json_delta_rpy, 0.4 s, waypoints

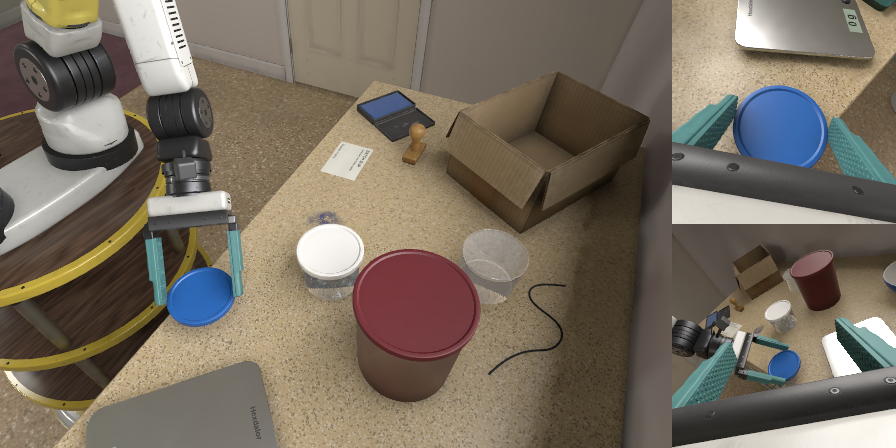R 503 -206 277, 49 78 -38, 77 -59 -22, 110. L 532 -4 38, 49 -56 -67, -76 -65 0, 100. Camera 904 -178 576, -38 55 -74, 83 56 -2

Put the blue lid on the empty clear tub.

{"right": {"position": {"x": -0.1, "y": -0.1, "z": 0.0}, "rotation": {"roll": 0.0, "pitch": -0.1, "yaw": 0.0}}, "left": {"position": {"x": 36.9, "y": 46.7, "z": 65.3}, "rotation": {"roll": -1.0, "pitch": -1.5, "yaw": 7.3}, "grip": 0.87}}
